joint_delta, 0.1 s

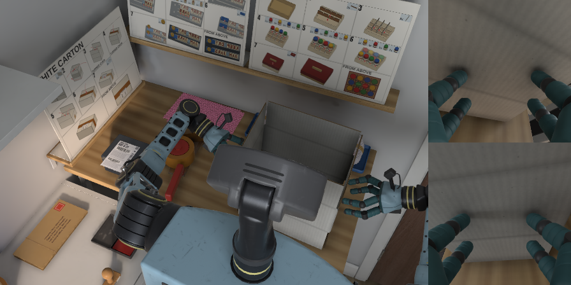R joints 40 20 -21 60 95 -92 12, 538 -95 1000, -12 90 -41, 99 7 -14, 61, tips 19 -40 131, 19 37 131, -19 41 131, -19 -41 131. L joints 38 36 -22 56 109 -100 22, 511 226 1000, -12 -92 -37, -90 -6 44, 70, tips 19 42 131, 19 -44 131, -19 -43 131, -19 42 131. Torso joints 788. Base. Camera -261 -110 1993, 59 33 -74, 48 -88 -1

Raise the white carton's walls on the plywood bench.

R503508502493500492498505t500498500i500503501m500500500r500500500 L508504499482497487487501t501502501i500501501m500500500
